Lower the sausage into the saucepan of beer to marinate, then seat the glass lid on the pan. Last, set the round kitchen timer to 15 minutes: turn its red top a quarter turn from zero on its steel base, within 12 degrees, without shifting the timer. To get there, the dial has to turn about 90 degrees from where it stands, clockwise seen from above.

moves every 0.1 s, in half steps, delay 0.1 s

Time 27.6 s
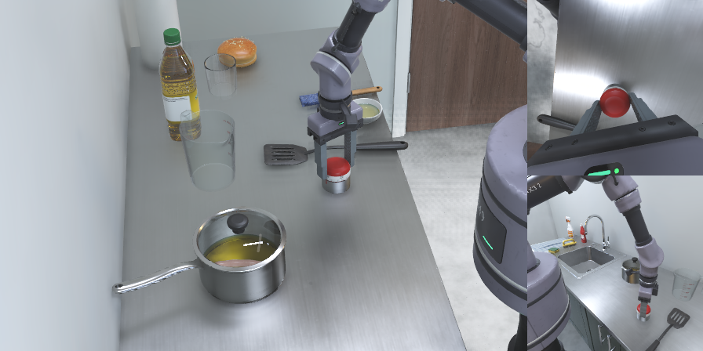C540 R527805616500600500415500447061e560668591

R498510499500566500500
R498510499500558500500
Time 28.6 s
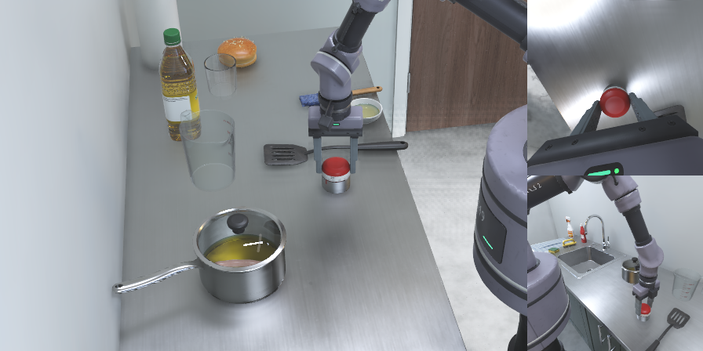C540 R527805616500600500400500508061e560668591

hold
hold
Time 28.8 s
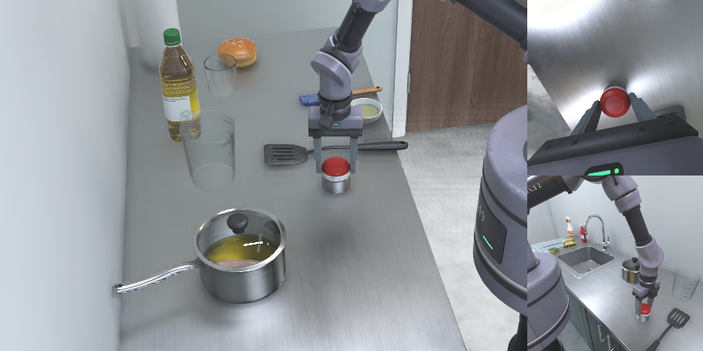C540 R527805616500600500400500508061e560668591

R500504500
hold
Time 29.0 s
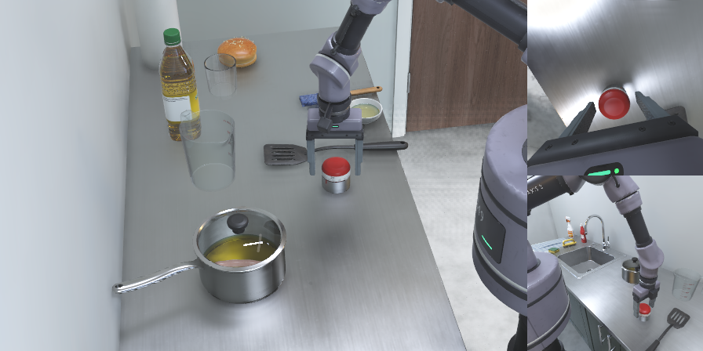C540 R527806616500600500400500508086e560669591

R500494500
R500482500
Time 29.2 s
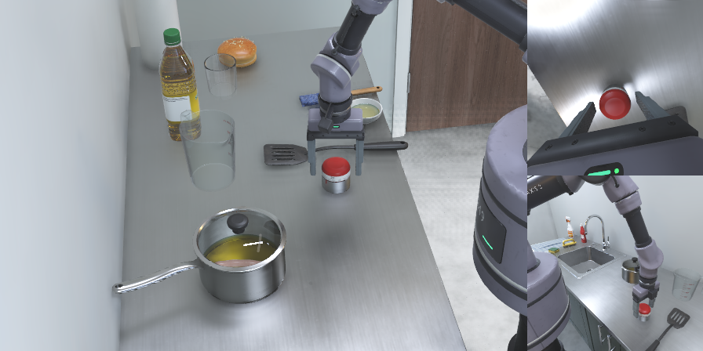C540 R527806616500600500400500508086e560669591

R500462500
R500438500
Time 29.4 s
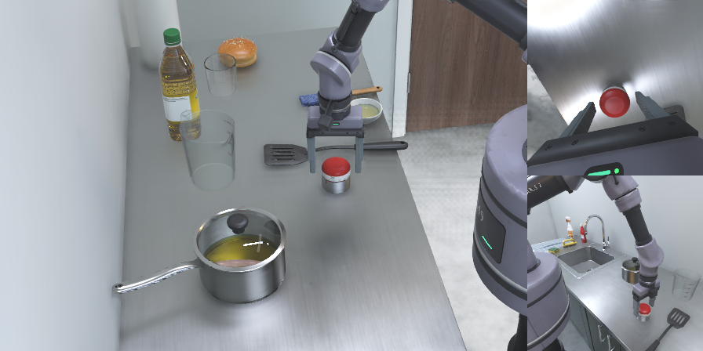C540 R527804616500600500400500508086e560668591

R500426500
R500424500
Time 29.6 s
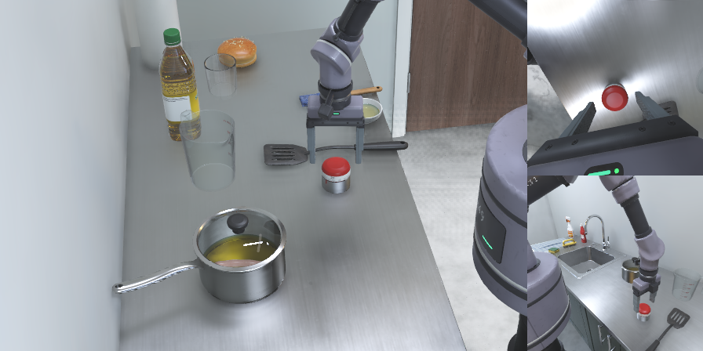C540 R527796616500600500400500508086e562663589

R500438500
R500458500
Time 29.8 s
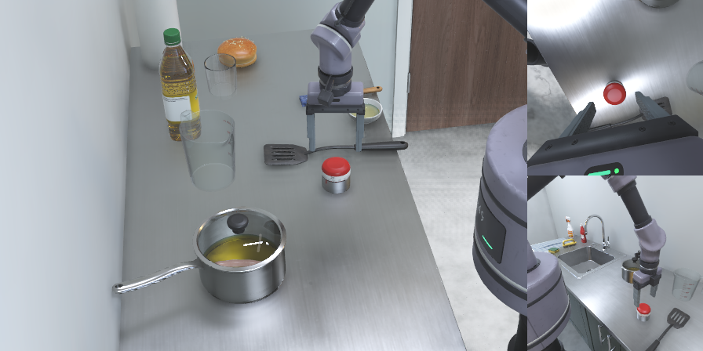C540 R527788616499600500400499508086e565657587

R500478500
hold
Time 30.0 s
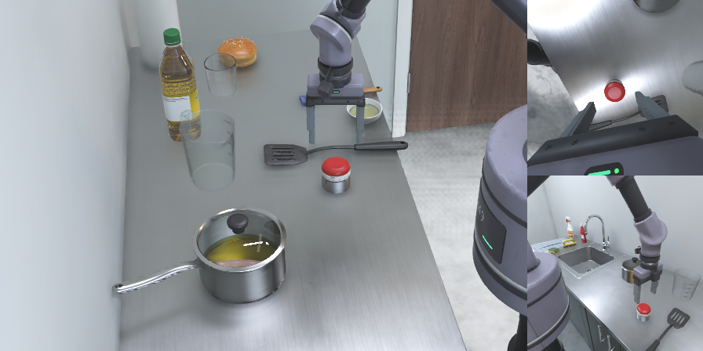C540 R527784616500600500400499508086e566653586

hold
hold
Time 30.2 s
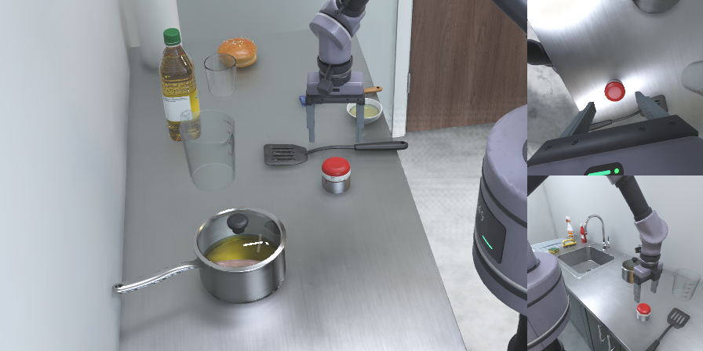C540 R527783616500600500400500508086e567653586

hold
hold
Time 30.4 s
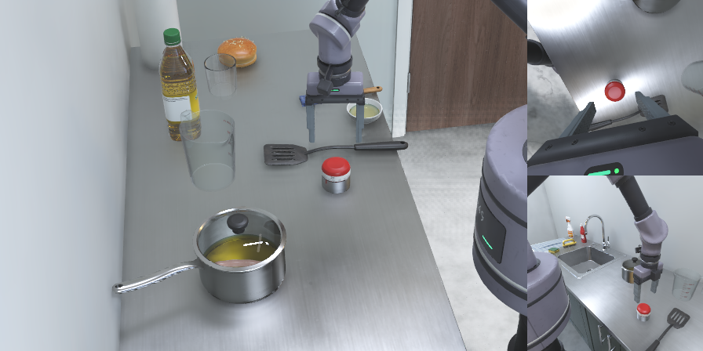C540 R527784616500600500400500508086e567653586

hold
hold
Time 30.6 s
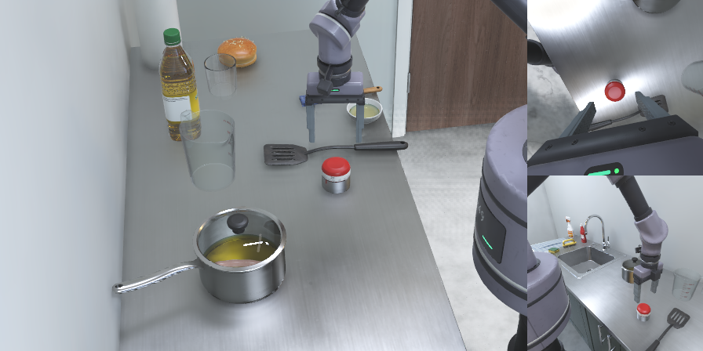C540 R527784616500600500400500508086e567653586

hold
hold
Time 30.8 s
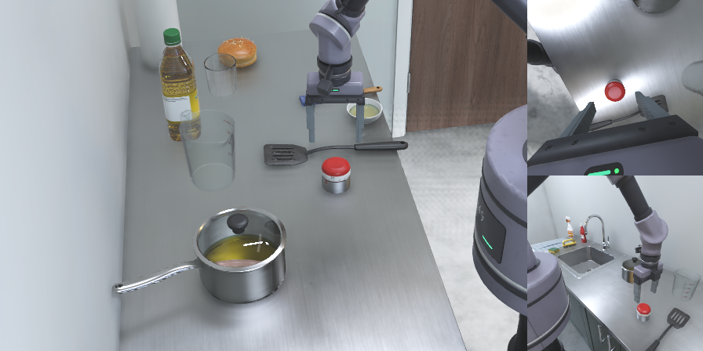C540 R527784616500600500400500508086e567653586

hold
hold
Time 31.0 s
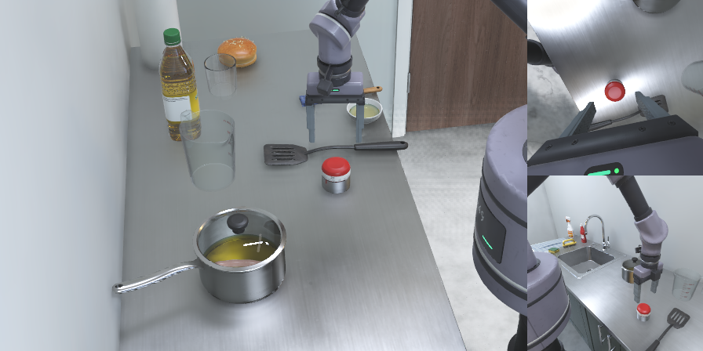C540 R527784616500600500400500508086e567653586

hold
hold
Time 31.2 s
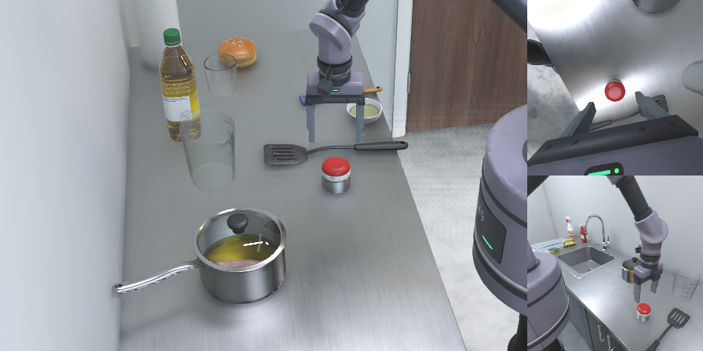C540 R527784616500600500400500508086e567653586

hold
hold
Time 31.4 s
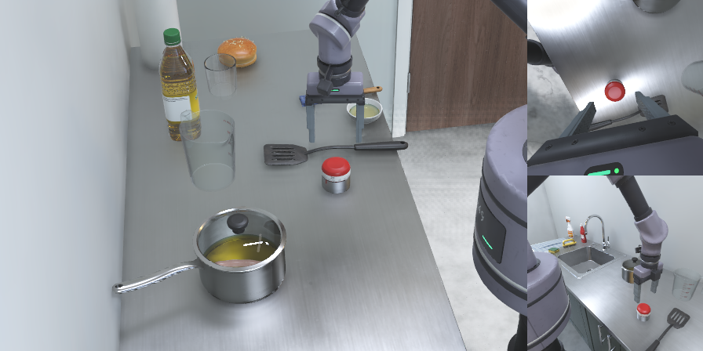C540 R527784616500600500400500508086e567653586

done
